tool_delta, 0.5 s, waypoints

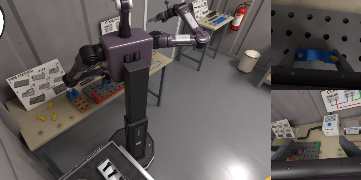R 146 559 1385, -81 50 30, 50 33 80, 110. L -275 1080 1193, -32 89 32, 71 0 70, 80. Base. Camera 1126, 0 70 71, 100 0 0

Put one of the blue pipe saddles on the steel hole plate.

R500500500500500500500 L499500501499500500517 B500500500
